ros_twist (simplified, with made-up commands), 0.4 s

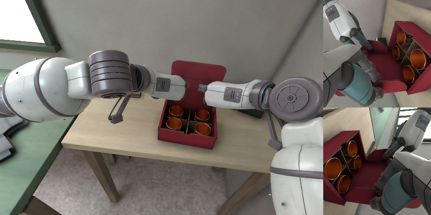R 705 -190 174, 79 12 -60, -14 99 1, 7, tips 20 39 153, 29 58 153, 6 74 153. L 675 -39 174, 77 21 -61, -27 96 -2, 2, tips 21 -44 153, 30 -63 154, 6 -70 153. Base. Camera 251 -167 522, 67 24 -70, 37 -93 3

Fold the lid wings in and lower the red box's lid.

right_twist: {linear: {x: -0.032, y: -0.005, z: -0.021}, angular: {x: 0.06, y: -0.17, z: -0.05}}
right_gripper: {position: 0.000}
right_thumb: {thumb_x: 0.000, thumb_y: 0.000, thumb_z: 0.000}
right_index: {index_x: 0.000, index_y: 0.000, index_z: 0.000}
right_middle: {middle_x: 0.000, middle_y: 0.000, middle_z: 0.000}
left_twist: {linear: {x: -0.027, y: -0.017, z: -0.020}, angular: {x: 0.01, y: -0.17, z: -0.03}}
left_gripper: {position: 0.000}
left_thumb: {thumb_x: 0.000, thumb_y: 0.000, thumb_z: 0.000}
left_index: {index_x: 0.000, index_y: 0.000, index_z: 0.000}
left_middle: {middle_x: 0.000, middle_y: 0.000, middle_z: 0.000}
cmd_vel: {linear: {x: 0.000, y: 0.000}, angular: {z: 0.000}}
